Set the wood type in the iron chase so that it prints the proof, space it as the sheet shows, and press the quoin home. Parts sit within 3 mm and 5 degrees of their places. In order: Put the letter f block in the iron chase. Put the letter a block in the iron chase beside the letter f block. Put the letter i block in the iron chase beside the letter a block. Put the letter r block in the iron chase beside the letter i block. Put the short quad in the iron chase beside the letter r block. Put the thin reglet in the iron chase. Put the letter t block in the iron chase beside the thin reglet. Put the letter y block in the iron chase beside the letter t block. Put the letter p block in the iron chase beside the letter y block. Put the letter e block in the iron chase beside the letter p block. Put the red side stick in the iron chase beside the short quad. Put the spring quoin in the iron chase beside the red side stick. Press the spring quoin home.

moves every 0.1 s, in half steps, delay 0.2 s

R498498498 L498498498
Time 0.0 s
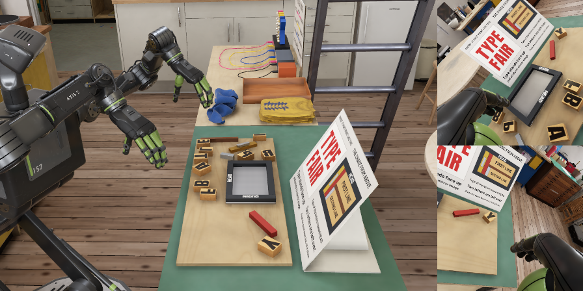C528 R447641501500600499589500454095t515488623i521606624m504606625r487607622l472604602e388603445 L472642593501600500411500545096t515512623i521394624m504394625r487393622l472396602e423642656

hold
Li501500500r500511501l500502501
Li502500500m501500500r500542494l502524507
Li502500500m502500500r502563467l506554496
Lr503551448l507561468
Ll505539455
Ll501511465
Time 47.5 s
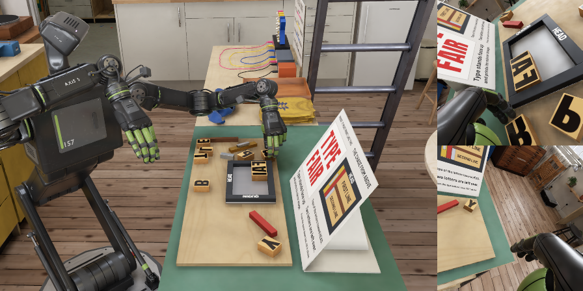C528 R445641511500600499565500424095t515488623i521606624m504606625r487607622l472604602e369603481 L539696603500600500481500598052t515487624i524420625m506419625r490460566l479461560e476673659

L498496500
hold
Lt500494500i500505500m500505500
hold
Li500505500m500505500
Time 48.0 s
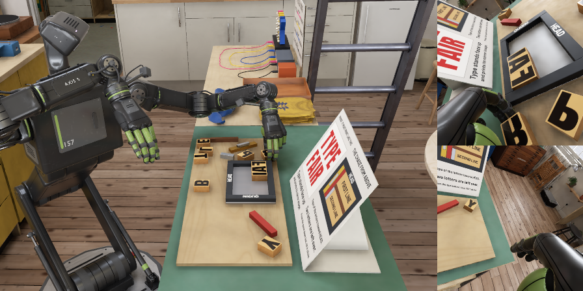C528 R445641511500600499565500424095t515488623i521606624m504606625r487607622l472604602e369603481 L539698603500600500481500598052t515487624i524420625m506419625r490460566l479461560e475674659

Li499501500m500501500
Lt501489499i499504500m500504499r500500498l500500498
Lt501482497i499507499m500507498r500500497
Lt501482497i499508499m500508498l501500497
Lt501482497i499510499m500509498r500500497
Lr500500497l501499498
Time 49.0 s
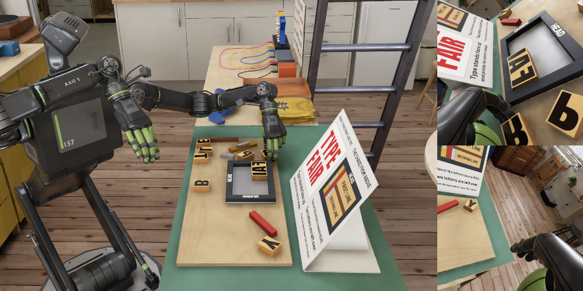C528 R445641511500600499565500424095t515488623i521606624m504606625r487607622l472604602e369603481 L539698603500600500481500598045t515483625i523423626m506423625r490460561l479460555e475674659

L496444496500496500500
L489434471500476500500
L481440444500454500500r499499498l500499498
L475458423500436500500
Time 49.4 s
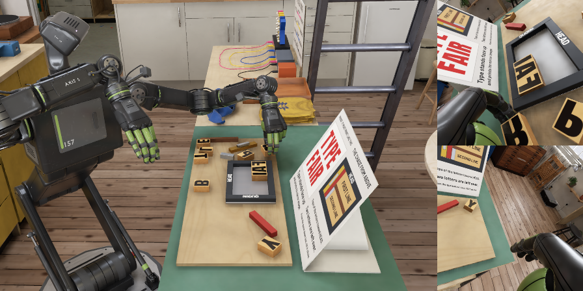C528 R445641511499600499565500424095t515488623i521606624m504606625r487607622l472604602e369603481 L539691602500600500477500597045t515483625i523423626m506423625r490459558l479459553e476671659

L474474413500428500500
L476488417500432500500i500509498r500498499e521472488
L477498425498440500500e526472478
L478504432498442502500e530496457
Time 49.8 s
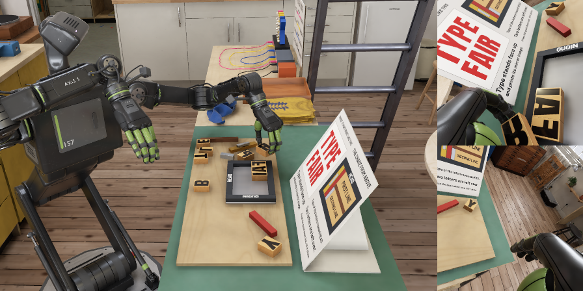C528 R445641511500600499565500424095t515488623i521606624m504606625r487607622l472604602e369603481 L534683585500600501435499576045t515483625i523423626m506423625r490458556l478458551e478667659

L479510428500438502500e536532417
L478514418500432500500e535558383
L478514420500436498500
L479514430500444500500
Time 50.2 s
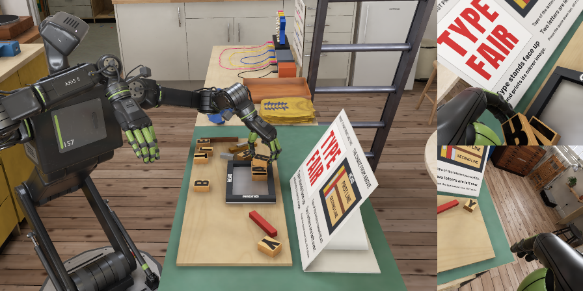C528 R445641511499600499565500424095t515488623i521606624m504606625r487607622l472604602e369603481 L530685569499600501408499539045t515483625i524423625m507423625r490457556l478458551e485667648

L484508454500462500500
L490502481500484500500
hold
hold
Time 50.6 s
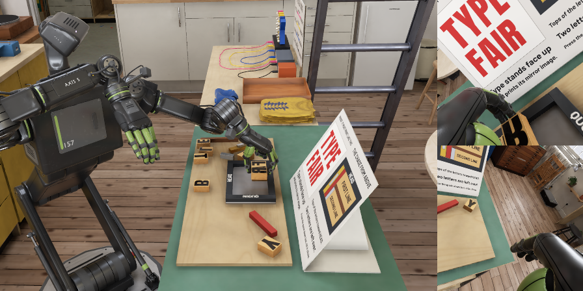C528 R445641511499600500565500424095t515488623i521606624m504606625r487607622l472604602e369603481 L526688556500600500400500505045t515483625i524423625m507423625r490457556l478458551e489675625

hold
hold
L494510501499500490500
L491522505500498482500
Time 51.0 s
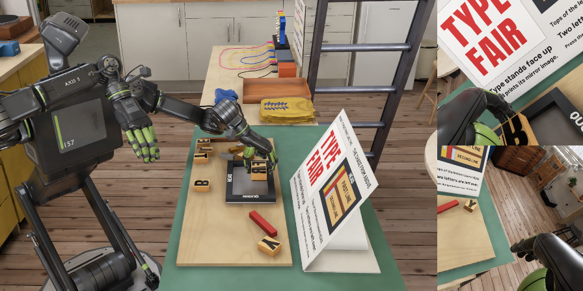C528 R445641511500600499565500424095t515488623i521606624m504606625r487607622l472604602e369603482 L526688557499600500400499504045t515483625i524423625m507423625r490457556l478458551e489676624

L493526505
L498524504
L502520504500500498500t502481496
L503512506
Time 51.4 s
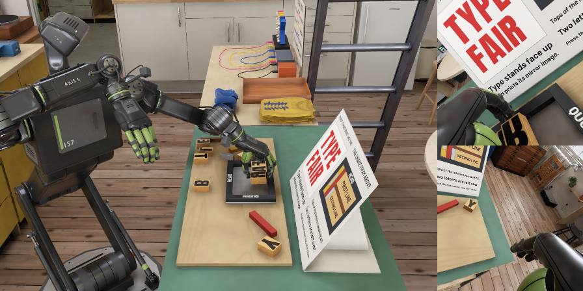C528 R445641511500600499565500424095t515488623i521606624m504606625r487607622l472604602e369603481 L526693557507600500400507504045t515483625i524423625m507423625r490457556l478458551e488678627

L503504508
L503502508
hold
hold
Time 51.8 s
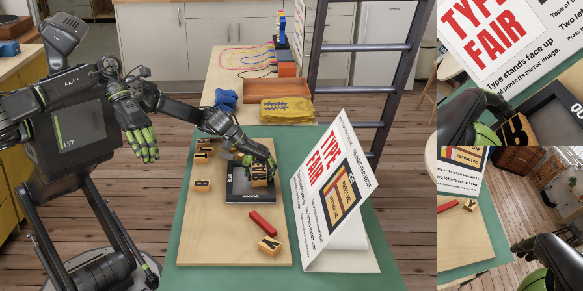C528 R445641511500600499565500424095t515488623i521606624m504606625r487607622l472604602e369603481 L527695559508600500400508504045t515483624i524423625m507423625r490457556l478458551e487679629

hold
Lt500490499i499504500m499504500
Lt500499500i500499500m500500501
L500500502t500502500i500498500m500498500
L498500502t500504500i500496500m500495500
L496494500t500506500i500494500m500493500r500501502l500501501
L496484500t499505499m500492500r500504503l501503503
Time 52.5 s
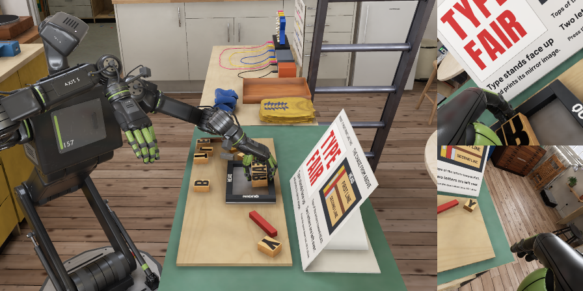C528 R445641511500600499565500424095t515488623i521606624m504606625r487607622l472604602e369603482 L527695559509600500400509504048t516486625i524422625m507423625r490457556l478458551e487678630

L496466498t499502500m500496500r500501505l501502505
L496454496i499499500m499500500r500501504l500501503
L496466496r500498505l500500502
Lr500501505l500500502
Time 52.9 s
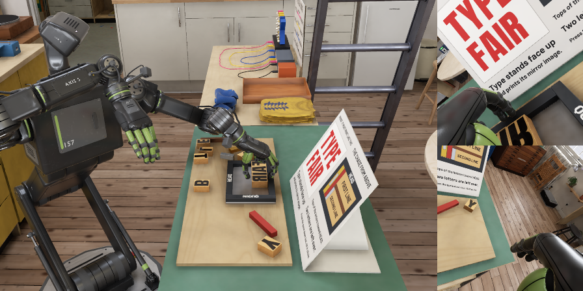C528 R445641511499600499565500424095t515488623i521606624m504606625r487607622l472604602e369603481 L527692559508600500400508503060t515491624i524417625m507415625r490460559l479461554e487678629

hold
hold
Lr500500501l501500502e505484511
Le512464519
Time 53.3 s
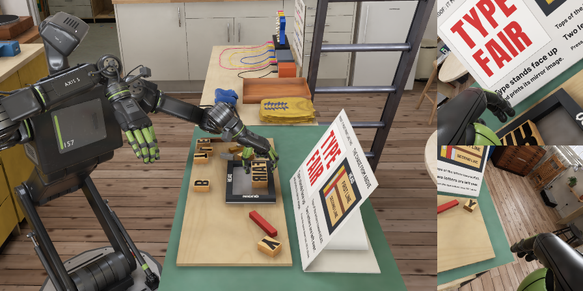C528 R445641511500600499565500424095t515488623i521606624m504606625r487607622l472604602e369603481 L527688558508600500400508504059t515490625i523416625m506416625r490460565l478461557e488676627

Le514454523
Ll500500501e514452521
Le512452519
Le510456517
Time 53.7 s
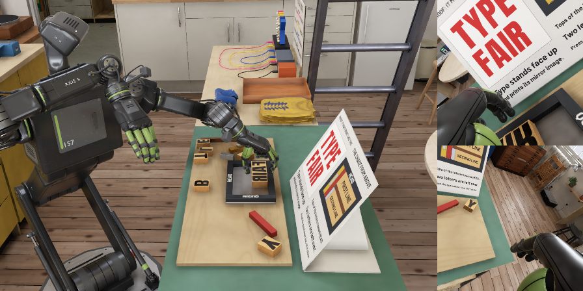C528 R445641511499600499565500424095t515488623i521606624m504606625r487607622l472604602e369603481 L527688558508600500400508504059t515490625i523416625m506417625r490460566l479461559e490670630

Le509456515
Le507460511
Le507458511
hold
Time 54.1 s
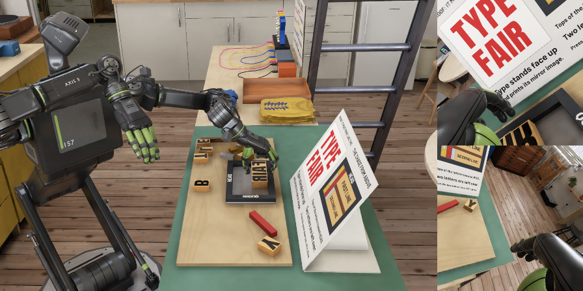C528 R445641511499600499565500424095t515488623i521606624m504606625r487607622l472604602e369603481 L527688558508600500400508504059t515490625i523416625m506417625r490460566l479461559e493660633

hold
hold
hold
L486492519502522502500t500494500i500507500m500507500
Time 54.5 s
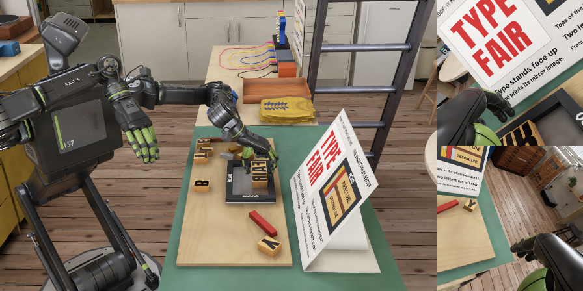C528 R445641511499600499565500424095t515488623i521606624m504606625r487607622l472604602e369603481 L527688558508600500400508504059t515490625i523416625m506417625r490460566l479461559e494655635

L476488540504546504500t500489500i500512500m500512500
L470486557504562504500t500489500i500512500m500512500
L464486565501574506500t500489500i500512500m500511500
L461488569501580506500t500491500i500505500m500504500
